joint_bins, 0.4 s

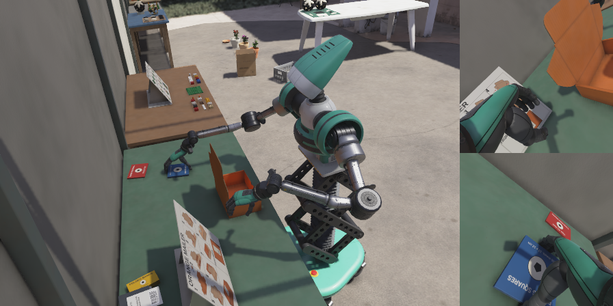R joints 55 29 -31 47 34 -50 11, 695 -363 9, 2 0 -100, 99 -13 2, 96, tips 15 -23 117, 21 118 116, 4 114 121, -12 113 118, -28 105 102. L joints 10 62 -3 121 65 -55 3, 493 261 163, 19 -12 -97, -86 45 -22, 47, tips 15 -16 125, 21 -78 126, 4 -78 126, -13 -78 121, -28 -80 109. Torso joints 253. Base. Camera 722 1332 1122, -16 -83 -53, -97 24 -8

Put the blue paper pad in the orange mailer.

128 128 128 128 128 128 128 255 128 127 127 128 128 128 128 125 130 128 127 129 128 128 128 128 128 128 128 128 128 128 123 128 128 128 128 128 128 128 128 128 128 128 128 128 128 128 128 128 128 128
